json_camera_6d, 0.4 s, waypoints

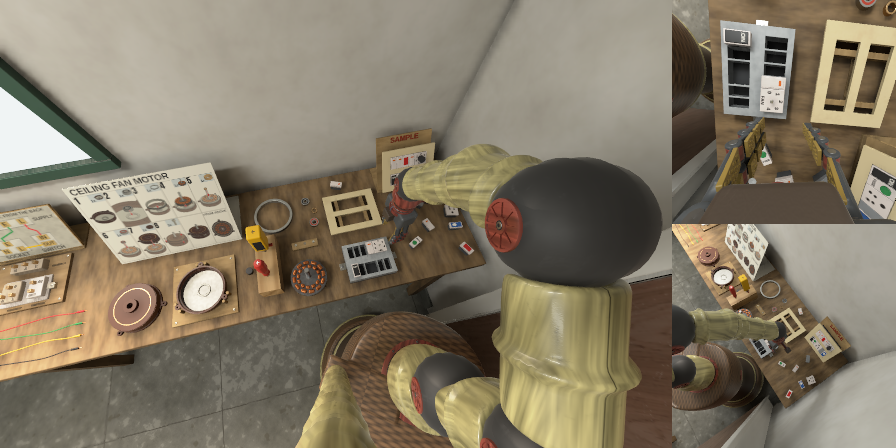R 182 19 884, 0 41 91, -36 -85 38, 61. Camera 915, 0 -42 -91
{"arm": {"position": [0.182, 0.019, 0.884], "rotation": [-0.932, 0.329, -0.150, -0.361, -0.851, 0.381], "gripper": 0.061}}

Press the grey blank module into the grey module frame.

{"arm": {"position": [0.281, -0.091, 0.913], "rotation": [-0.661, 0.682, -0.313, -0.751, -0.600, 0.277], "gripper": 0.061}}
